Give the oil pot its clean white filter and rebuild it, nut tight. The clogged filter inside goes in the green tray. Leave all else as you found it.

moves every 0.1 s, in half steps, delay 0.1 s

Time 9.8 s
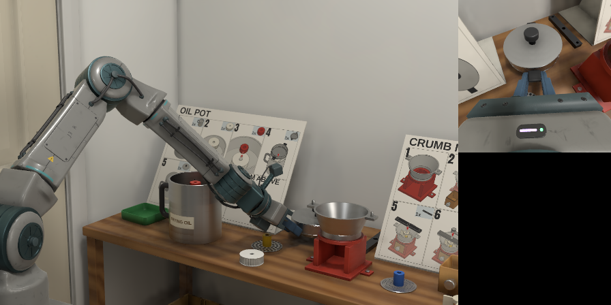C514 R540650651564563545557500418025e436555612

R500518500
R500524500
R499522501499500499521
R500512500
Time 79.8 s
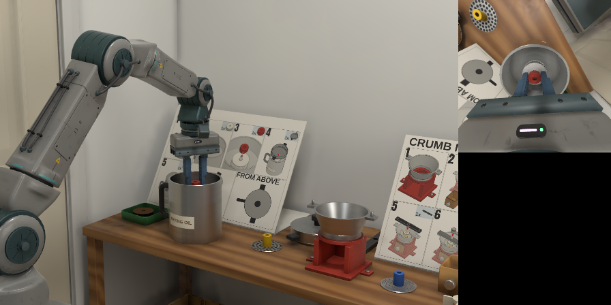C514 R480627666500600500400500492025e438539592

R500502500500610500500
R500502500500610500500
R500502500501610501500
R500504500501610501500
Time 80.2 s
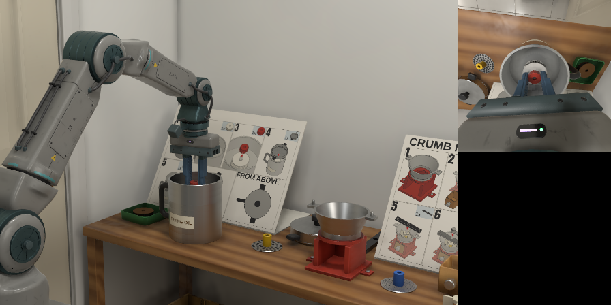C514 R480627666500600500418500557025e434539595

R500504500501612501500
R500504500501612501500
R500506500501610501500
R500506500501610501500
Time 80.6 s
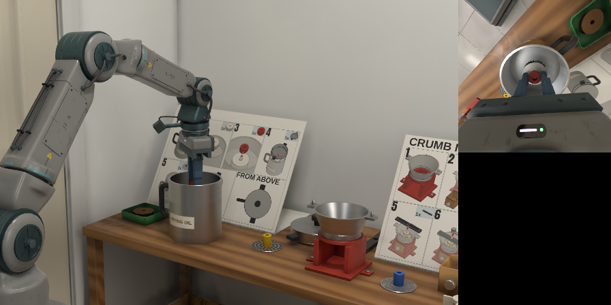C514 R480627666500600500483500599025e430540598

R500508500501610501500
R500508500501610501500
R500510500500610500500
R500512500500612500500
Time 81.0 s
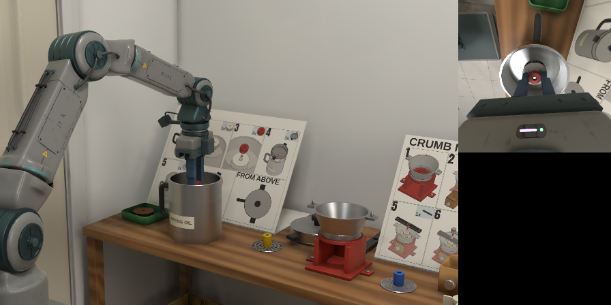C514 R480627665500600500566500575025e425540601

R500512500500612500500
R500512500500614500500
R500512500501610501500
R500512500500592500500
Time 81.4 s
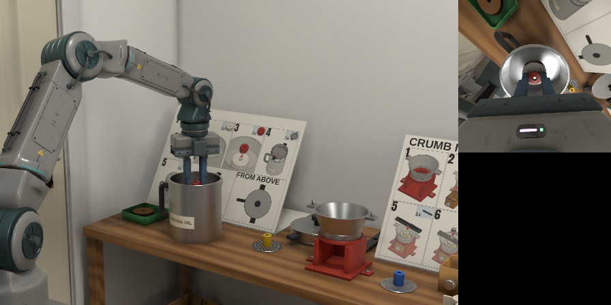C514 R480627665500600500600500505025e421542605

R500512500500570500500
R500512500500540500500
hold
hold
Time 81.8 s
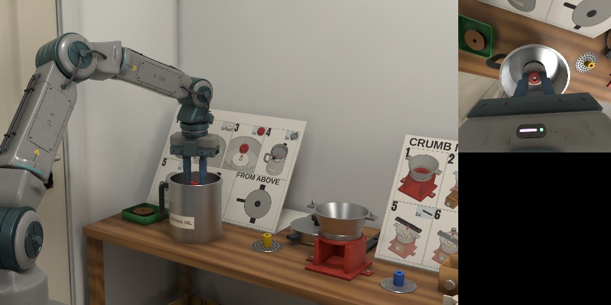C514 R480627666500600501596500472025e419543606

R500510500499530501500
R500510500499556501500
R500510500500546500500
hold
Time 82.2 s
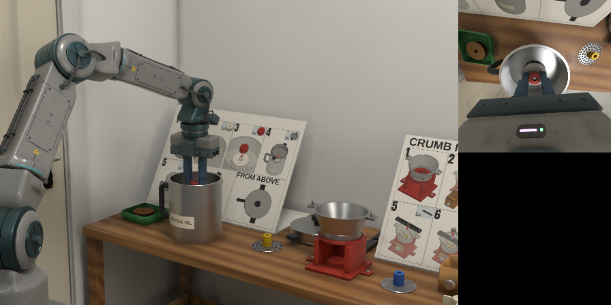C514 R480627666500600500587500450024e417543607

hold
hold
R500508500499520501500
R500508500499536501500
